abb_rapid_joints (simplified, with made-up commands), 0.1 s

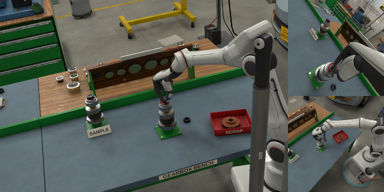R joints -36 16 94 -5 37 -17, 583 419 213, 1 1 -100, 76 65 2, 7, tips 21 45 176, 22 84 177, 9 62 106, -14 57 94, -30 55 84. Torso joints 517. Base. Camera -1033 524 1249, 85 0 -53, -8 -99 -12
MoveAbsJ [-36.0,16.4,93.8,-4.9,37.4,-17.1], v10, fine, tool0;
g_MoveTo 6.6;
Set_thumb [21.0,45.3,175.9];
Set_index [22.3,84.4,177.0];
Set_middle [9.0,61.8,105.7];
Set_ring [-13.8,56.9,93.5];
Set_little [-29.8,55.4,84.4];
Set_torso [517.0];
Set_base [0.0,0.0,0.0];

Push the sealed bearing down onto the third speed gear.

MoveAbsJ [-36.1,17.3,95.3,-4.5,35.4,-16.6], v150, fine, tool0;
g_MoveTo 12.7;
Set_thumb [21.3,42.9,176.7];
Set_index [21.4,92.6,179.3];
Set_middle [8.9,62.2,105.5];
Set_ring [-13.9,57.3,93.6];
Set_little [-29.5,55.4,84.4];
Set_torso [515.6];
Set_base [0.1,0.2,0.0];
